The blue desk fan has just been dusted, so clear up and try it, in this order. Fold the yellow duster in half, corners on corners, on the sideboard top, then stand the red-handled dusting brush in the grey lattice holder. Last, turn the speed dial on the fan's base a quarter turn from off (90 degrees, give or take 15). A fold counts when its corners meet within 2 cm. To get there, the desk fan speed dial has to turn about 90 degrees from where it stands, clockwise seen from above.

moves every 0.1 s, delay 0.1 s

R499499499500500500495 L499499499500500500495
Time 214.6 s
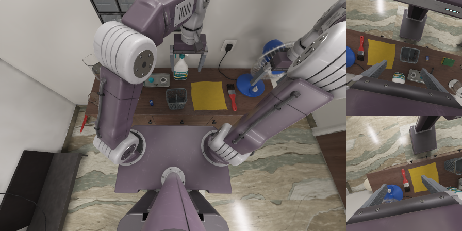C569 R606619333500600500400500501110e565538285 L515614349500600500400500501110e477546298

R498501499500502500500 L500502498500502500500
R497505500500506500485 L503506497499506500485
R496510501500511500500 L506512495499511501500
R495514502500515500489 L509516494499515502489
R494516502500518500500 L510518493498518502500
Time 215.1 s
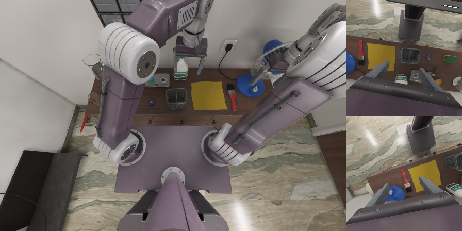C569 R605622333500600500401500513084e565538285 L517618348499600499401499513084e479546298

R493517501500519500490 L510518493498519502490
R493516501501519500500 L509518494498519502500
R494515502501519499490 L509518494498519501490
R494514502500520500500 L509517493498519501500
R494514501500520500489 L508517493498519502489
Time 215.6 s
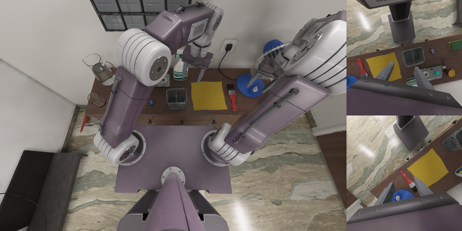C569 R602631335500600500411500546064e565539287 L523628345494600496411497546064e484551300

R495515501500519500500 L509517494498520502500
R495515501500519500490 L509516494498519502490
R494514502501519500500 L508516494498519501500
R494514502501519500490 L508516494498519501490
R494513501500519500500 L508516494498519502500
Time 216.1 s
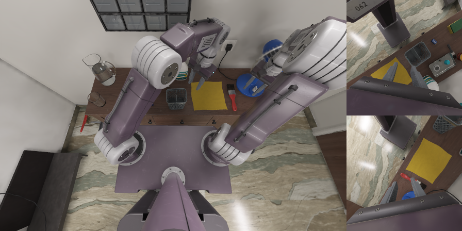C569 R599641336500600500436500577033e567541291 L528638342488599495436496577033e492557302

R494514501500519500492 L509516494499519502492
R495515502500519500500 L509517494498519502500
R495515502500519500500 L509517494498519502500
R494515501501519500500 L509518495498519501500
R493516501501519499500 L510518494498519501500
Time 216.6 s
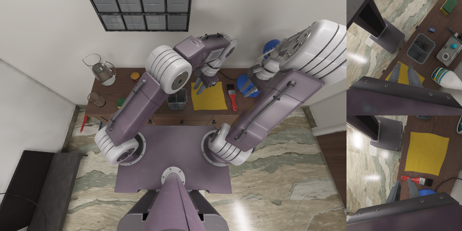C569 R597649337500600500466500594025e568543294 L534648339483598497467497594025e498563302

R493516501500519499500 L510518494498519501500
R494516502500518500500 L509518493499518502500
R495513502501515500500 L508515495499514501500
R496509501501510500500 L506510496499510501500
R497504499500506500500 L503506497499506500500
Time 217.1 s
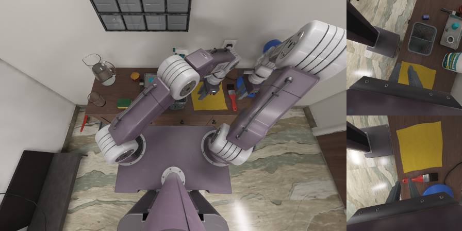C569 R594657338500600500494500600025e569546298 L538656337479598499493500600025e503569301

hold
R499499499
hold
hold
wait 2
R498498499 L498499499
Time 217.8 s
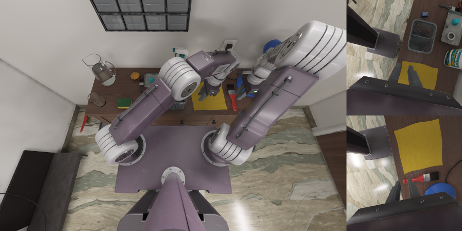C569 R594657339500600500497500600025e569546299 L539657337479598499497500600025e504570301

L498498498
L498498498
hold
hold
L499500499
R499502499e500504500 L499503499e501504500
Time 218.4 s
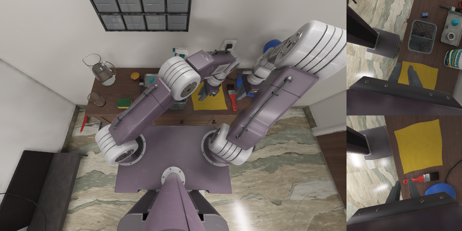C569 R594657339500600500497500600025e569546299 L539657337479598499497500600025e504570301

R499509498e500510499 L499509499e501510500
R499515498e500517499 L499515499e500517499
R499521499e501521500 L499521499e501522500
R499525500e502524502 L499526499e501524500
R499525499e502524502 L499526499e501524500
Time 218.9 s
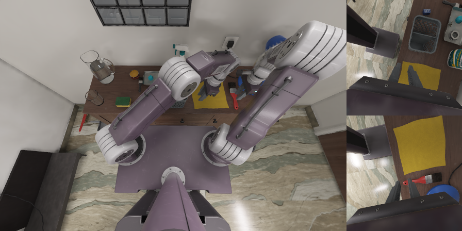C569 R594658338500600500497500600025e569545299 L539657337479598499497500600025e504569301

R499523499e501523501 L498524499e501523500
R499521499e501522500 L499521499e501522500
R499519499e500521499 L499518499e500521499
R499520499e500522500 L499520499e500522499
R499521499e500522500 L499521499e501522500
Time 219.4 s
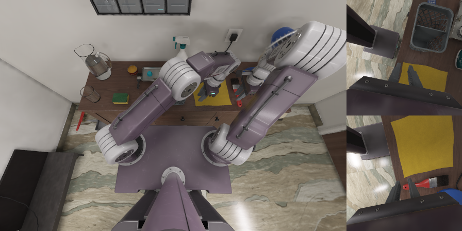C569 R594659338500600500497500600025e569547299 L539658337479598499497500600025e504570302

R499520499e501521500 L499521499e501522500
R499519499e500520500 L499519499e501521499
R499519499e500521500 L499519499e500521499
R499519499e500521500 L499520499e500521499
R499519499e500521500 L499520499e501521500
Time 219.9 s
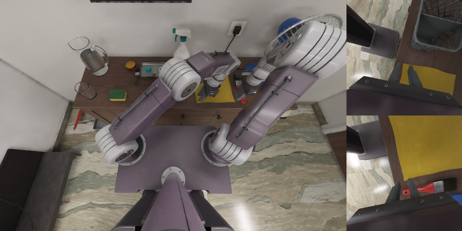C569 R594659338500600500497500600025e569547299 L539658337479598499497500600025e504570302

R499518499e500520499 L499518499e500520499
R499514499e499519497 L499513499e500519499
R499507499e499512497 L499507499e500513499
hold
hold
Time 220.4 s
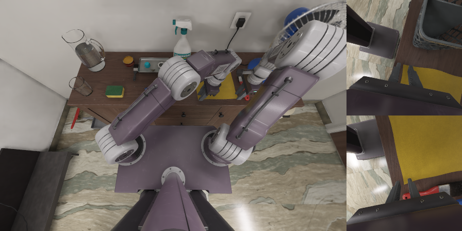C569 R594657338500600500497500600025e569546298 L539656336479598499497500600025e504569301

hold
hold
hold
R499500500 L499501500
R499506501 L499506501501500500500
R499512502 L499512503
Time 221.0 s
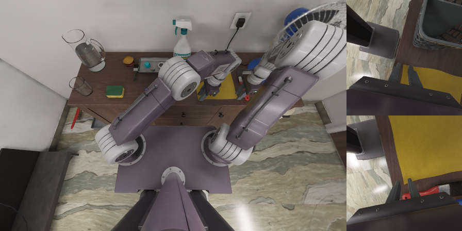C569 R594658339500600500497500600025e569546299 L539658337479598499497500600025e504570302

R499514501500499500500 L499514502
R499512501 L499513502
R499508500 L499506500
R499504499 L499500499
L499500499
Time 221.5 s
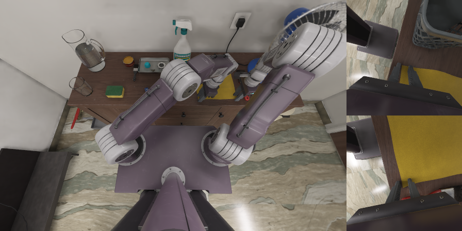C569 R594663339500600500496500600025e571549302 L539662338479598500497500600025e505573303

L499501500
R499502499 L499502500
L499502500
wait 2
R499502500500500500493 L499502501500500500493
R499502503 L499502503
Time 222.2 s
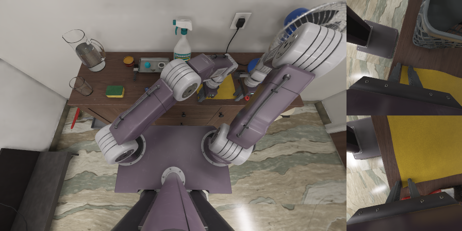C569 R594663340500600501496499600019e571549302 L539663338480598500497499600021e505573303

R499501504499500500494 L499502505500500501492
R499502505 L498502505
R499502504500500500496 L498503505499500500496
R499502504 L498502505
R499502503500500501495 L498502504500500500495
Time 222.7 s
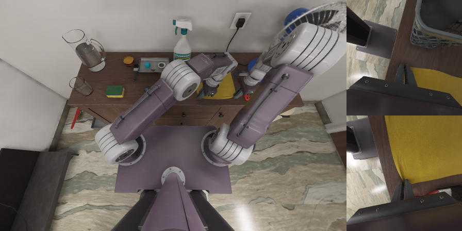C569 R594663342501600501496499600007e571549303 L539663340479598500497500600006e505574304

R499501502
hold
R499502500 L499503500
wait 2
R499491504 L499492504501500500500
R499479508501500500500 L499480508502500499500
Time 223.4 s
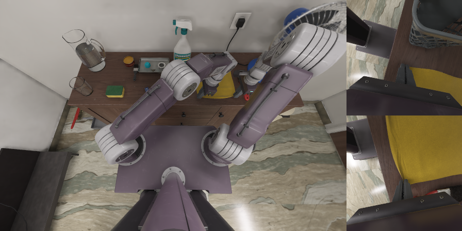C569 R594663343500600501496499600002e571550304 L539662341479598500497499600002e505575305

R498468515502500500500 L498469515504500498500
R497464521503500500500 L498464520506501498500
R497467528504500500500 L498467527508501497500
R498473535505500500500 L498473534510501496500
R498481541506501500500 L498481539511501496500
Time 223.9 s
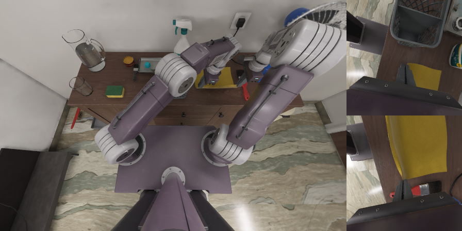C569 R593647354500600506496494600002e567547301 L538647352484598510497490599002e502570305

R497488543506501500500 L498486542512501496500
R497496544507500500500 L498494543513501495500
R497503544508500500500 L498501544513501495500
R498511542507500500500 L498510541513501495500
R498519539507500500500 L499518538512502495500
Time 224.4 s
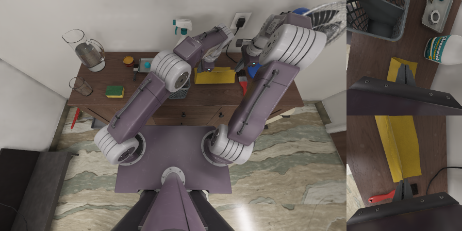C569 R592645379500599517497483599002e568557312 L537644376493594532497467595002e498571309

R498528533506500500500 L499526531510502496500
R498532525505500500500 L499531523508501497500
R499529516 L499528515505500498500
R499522508503500500500 L499521508503500498500
R499511503 L499511502
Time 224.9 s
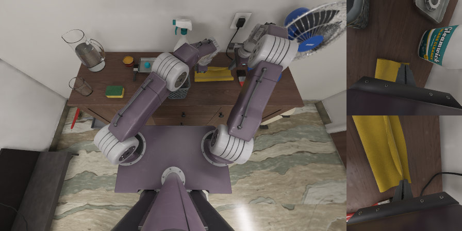C569 R592659390499597522497478597002e570567319 L537657388497590543497457590002e498576313

L499504499
hold
hold
R500500499
L499499499
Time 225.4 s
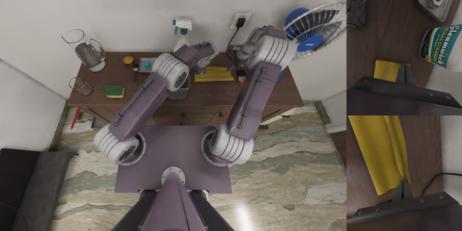C569 R592661391499597524497476597002e570568320 L537659388498590543497457590002e498577313

hold
hold
hold
R499499499500500500512 L499499499500500500512
hold
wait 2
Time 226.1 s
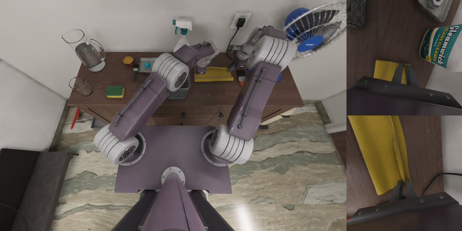C569 R592661391499597524497476597014e570569320 L537659388498590543497457590014e498578313

R499498503501500500500 L499499502502500500500
R499497508504500500500 L499500508504500500500
R499497513506500500500 L499501513506500500500
R499497516508500500500 L498499516508500500500
R498495514507500500500 L498495514507500500500
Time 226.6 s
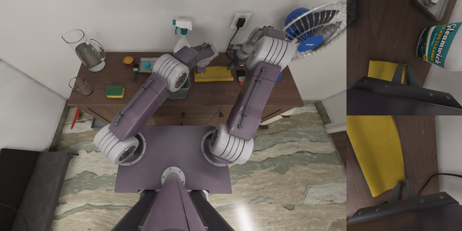C569 R592660395499596529497471596014e570569321 L537660392498587549497451587014e498579314

R498491509505500500500 L498491509505500500500
R499485503503498499503 L498485503503499500500
R500480497501495498500 L496479497501497500500
R502478492500490496508 L491471492500495500500
R503478488500486495500 L485463487500493500500
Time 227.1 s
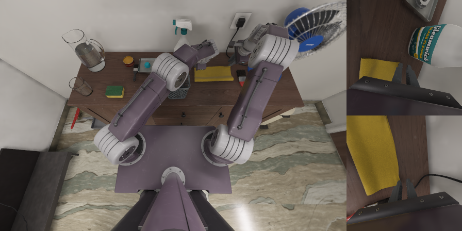C569 R592654398499594535491465593023e570567319 L536653395496584554494446584014e498577313

R504481484500483494505 L479458482500492500500
R505483481500482493500 L473458478500492500500
R507486479500482493506 L468460476500492501500
R507489476499482493500 L465462476499492501500
R508492474499482493506 L462465478499491500500
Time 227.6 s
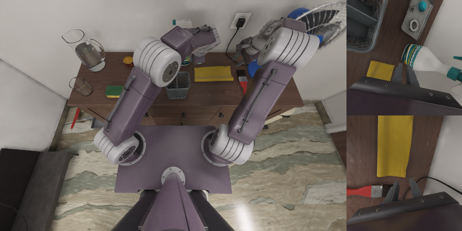C569 R596645388499594535456468584033e570556311 L522630384489584553482446582014e488555303

R509493472500482493500 L459468479499491500500
R509495471500482493505 L455471481500491501500
R509496470499482493500 L452474485500490501500
R510498470499482493506 L449479491499490501500
R510499470499482493500 L446485498499489501500
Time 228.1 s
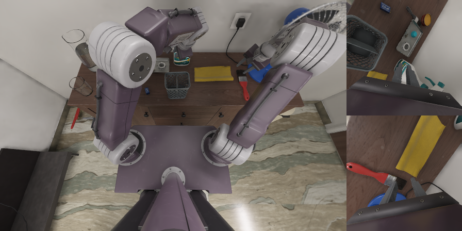C569 R600643375499594535430475567051e571550304 L502616377481584551470445578014e477544294

R510501470499482493505 L445492506499488500500
R509502471500482493500 L446498513500488500500
R509503472500482493504 L448505519500488501500
R508504474499481493500 L450509523500489501500
R508506476499481493500 L453511524500489501500
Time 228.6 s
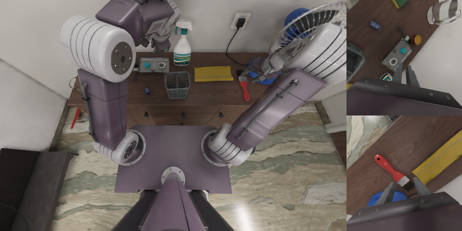C569 R606644360500594535409485540059e572545295 L474615383471584545455446571014e468541295

R507507478499482493500 L455511521501489501500
R506508481500483493500 L461509515501490500500
R504510484500483493500 L471505509501493500500
R503511487500486494500 L482502504501496501500
R502511492499490496500 L492500501500498501500
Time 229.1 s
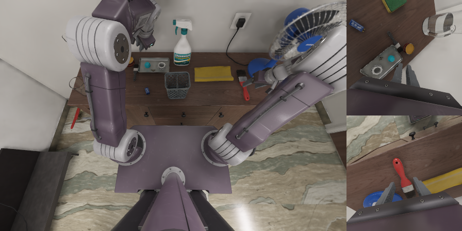C569 R609649350500594534400497509059e575544291 L456619392465584541444446563014e464545304

R501507495499494497500 L498500500500499500500
R500503498
hold
hold
L499499499
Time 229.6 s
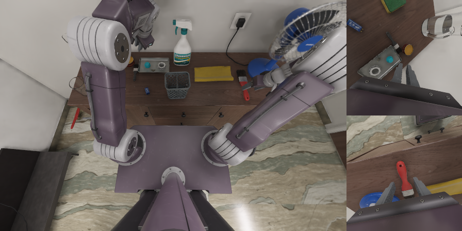C569 R610652348501594534400501501059e576545292 L455620392464584540444446562014e464546305

L499499499
hold
hold
R499498499
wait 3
R499505500501500500489
R499512500
R500518499
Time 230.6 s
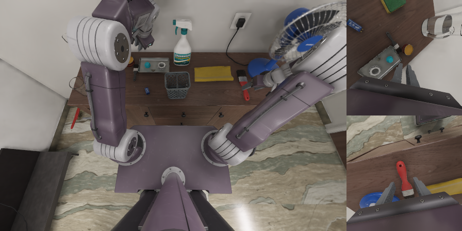C569 R610653349501594534400500501059e576545292 L455619392464584540444446562014e464546305

R500518499
R499515499
R499511499500500501500
R499506499
hold
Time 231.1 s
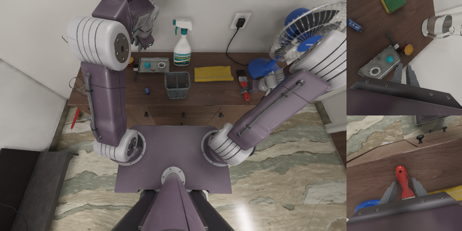C569 R610661348500594534400500501048e580549295 L455619392464584540444446562014e464546305

hold
R499498499501500499460
R500498499501500499460
R500499499500500500460
R499499499500500500460
